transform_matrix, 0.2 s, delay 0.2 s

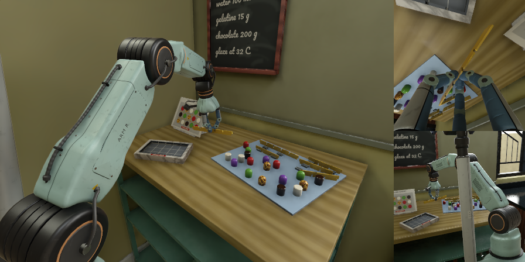R 588 212 117, 16 -4 -99, 97 21 15, 0, tips 0 -10 147, 6 4 146, -6 4 146. Base. Camera -34 -344 454, 64 67 -39, 71 -70 -3
matrix: -0.203 0.966 0.162 0.588 0.977 0.211 -0.037 0.212 -0.070 0.151 -0.986 0.117; gripper: 0.000; thumb: 0.000 -0.010 0.147; index: 0.006 0.004 0.146; middle: -0.006 0.004 0.146
base: 0.000 0.000 0.000

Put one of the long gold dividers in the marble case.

matrix: -0.352 0.932 0.087 0.526 0.935 0.355 -0.018 0.290 -0.047 0.075 -0.996 0.115; thumb: 0.000 0.002 0.140; index: -0.007 -0.004 0.137; middle: 0.007 -0.003 0.137
